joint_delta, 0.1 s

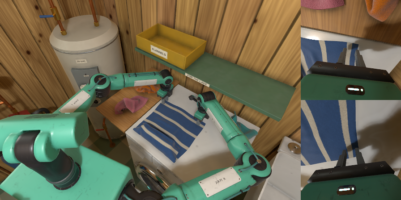R joints 83 47 -87 87 -96 87 -34, 661 -311 25, 2 -1 -100, 96 -27 2, 28. L joints 93 -4 -109 46 105 -78 -58, 735 -59 29, 2 -1 -100, 96 -28 2, 28. Torso joints 578. Base. Camera 11 -306 899, 59 29 -75, 41 -91 -3

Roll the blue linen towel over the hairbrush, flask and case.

R500494500486492495493500 L493488502473492505487500 B500500500
